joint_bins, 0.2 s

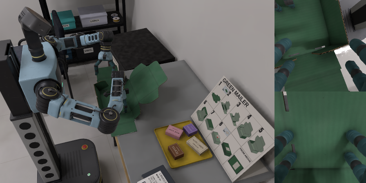R joints 69 31 -81 107 72 -93 -16, 416 -68 796, 0 1 -100, 0 100 1, 72, tips 19 -44 131, 19 44 131, -19 45 131, -19 -45 131. L joints 56 45 -46 118 98 -103 53, 368 112 924, -20 -35 -91, -96 28 10, 80, tips 19 48 131, 19 -48 132, -19 -48 131, -19 48 132. Torso joints 605. Base. Camera 239 -1083 1815, 20 72 -66, 96 -28 -2

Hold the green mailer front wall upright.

128 128 128 128 128 128 128 168 128 128 128 128 128 128 128 128 128 128 128 128 163 108 70 126 125 128 185 183 128 128 128 128 128 128 128 128 128 128 128 128 128 128 128 128
